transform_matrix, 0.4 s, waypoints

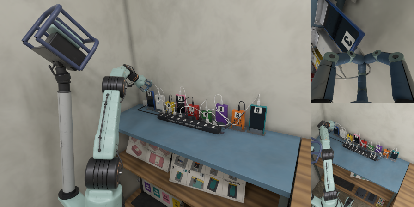R 646 348 179, 77 -5 -64, 64 4 77, 1, tips 0 -4 129, 7 8 131, -10 5 133. Base. Camera -294 -567 527, 69 64 -34, 65 -75 -11
matrix: 0.012 0.640 0.769 0.646 0.998 0.037 -0.046 0.348 -0.058 0.768 -0.638 0.179; gripper: 0.001; thumb: 0.000 -0.004 0.129; index: 0.007 0.008 0.131; middle: -0.010 0.005 0.133
base: 0.000 0.000 0.000

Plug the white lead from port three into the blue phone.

matrix: 0.012 0.647 0.762 0.651 0.998 0.042 -0.051 0.349 -0.065 0.761 -0.645 0.163; gripper: 0.000; thumb: 0.000 0.000 0.126; index: -0.003 -0.002 0.124; middle: 0.004 -0.002 0.123
